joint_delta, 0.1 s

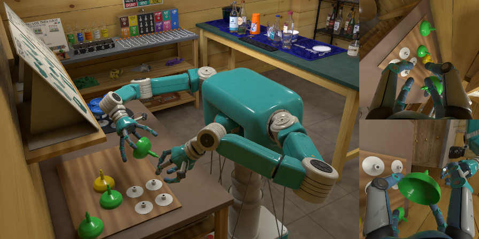R joints 87 35 -56 71 128 -67 -9, 521 31 199, -19 82 -54, 61 53 59, 76, tips 0 -49 123, 76 0 122, 0 40 123, -76 0 121. L joints 75 81 -46 118 -88 59 68, 508 223 216, 54 -47 -70, 84 28 46, 35, tips 0 24 123, 24 0 124, 0 -24 123, -25 0 123. Torso joints 319. Base. Camera 802 993 871, -37 -79 -49, -89 45 -5

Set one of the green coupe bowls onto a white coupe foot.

R559426480413462405371485t500512499i500500500m500485497r500500500 L551461456468416585400500t500499500i500500500m500499501r500500500
